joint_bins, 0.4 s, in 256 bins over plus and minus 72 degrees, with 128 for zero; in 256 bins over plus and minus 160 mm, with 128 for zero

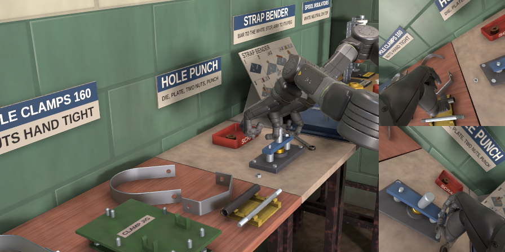R joints 124 31 -113 113 -111 76 -81, 521 -111 58, 1 0 -100, 97 -25 0, 4, tips 18 32 106, 19 60 108, 6 43 68, -10 40 61, -21 39 55. L joints 127 48 -102 109 79 -75 63, 535 189 153, 0 0 -100, -100 0 0, 14, tips 18 -26 106, 17 -67 107, 6 -44 75, -10 -40 66, -21 -39 60. Torso joints 192. Base. Camera 247 1334 606, 37 -87 -33, -92 -38 -4

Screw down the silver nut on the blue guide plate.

124 103 128 96 161 167 191 0 128 128 128 128 128 128 128 128 125 128 128 126 127 128 126 128 128 128 128 128 128 128 39 128 128 128 128 128 128 128 128 128 128 128 128 128 128 128 127 128 128 128
